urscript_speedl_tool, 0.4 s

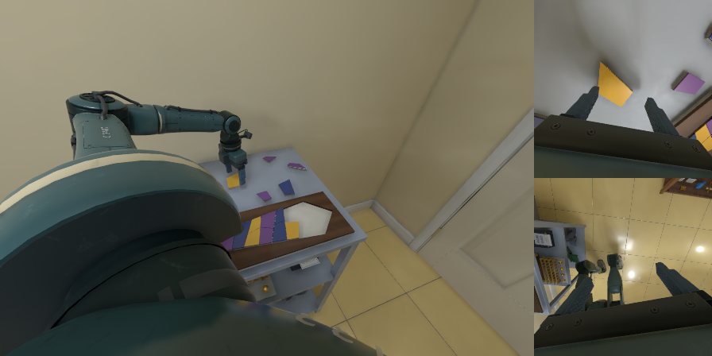R 393 206 -113, 0 100 0, 62 0 -78, 110. L -119 452 554, 0 100 0, 64 0 -77, 81. Base. Head 52 40. Camera 502, 0 64 77, 100 0 0

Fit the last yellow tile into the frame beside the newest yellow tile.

speedl(in_tool([0.000, 0.000, 0.000, 0.00, 0.00, 0.00]), a=5) # right
rq_move(0) # right
speedl(in_tool([-0.001, -0.036, 0.025, -0.01, 0.01, -0.05]), a=5) # left
rq_move(67) # left
set_base([0.000, 0.000, 0.000])
set_head([0.00, 0.00])
